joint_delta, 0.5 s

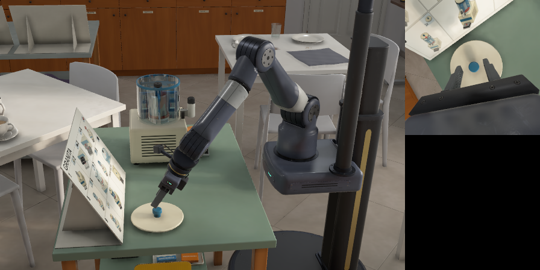R joints -38 51 74 -37 43 81, 579 288 76, 47 -15 -87, -31 -95 0, 50. Torso joints 422. Base. Camera 622 1689 951, -11 -90 -43, -99 12 1

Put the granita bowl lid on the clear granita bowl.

R503537496478473527500 B500500500
